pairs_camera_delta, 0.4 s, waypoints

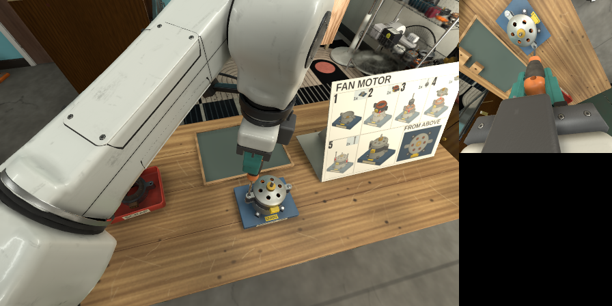R 44 11 372, -2 56 83, -28 79 -54, 31. Base. Head -12 56. Camera 575, 0 -56 -83

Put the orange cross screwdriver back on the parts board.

position x=+18 y=-45 z=+8 rotation rx=+1.4 ry=+1.2 rz=-10.7 grip=-31 | head pan=+0.1 tilt=+0.0
